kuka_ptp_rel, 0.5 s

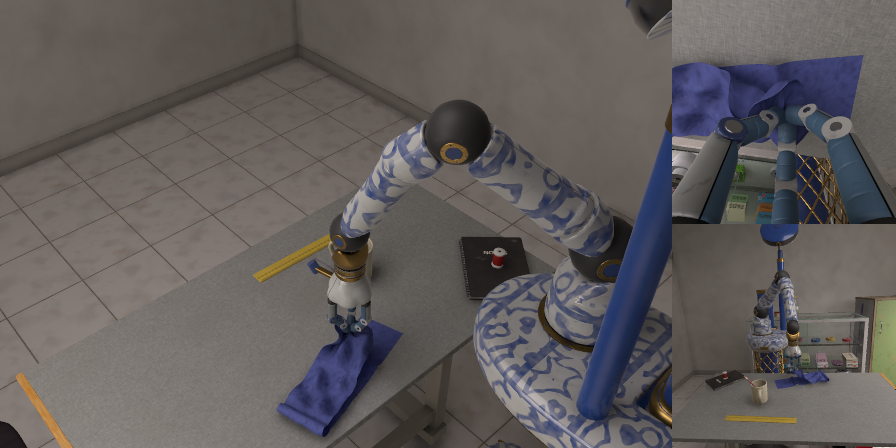R joints -46 44 -15 110 23 28 123, 420 241 90, 0 0 -100, -31 -95 0, 0, tips 0 -7 148, 8 5 148, -4 6 147. Torso joints 583. Camera -322 909 1191, 58 -50 -64, -66 -75 -1

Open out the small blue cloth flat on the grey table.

PTP_REL {A1 12.53, A2 5.36, A3 6.03, A4 2.25, A5 -0.27, A6 -8.91, A7 -14.05}
GRIP(42.1)
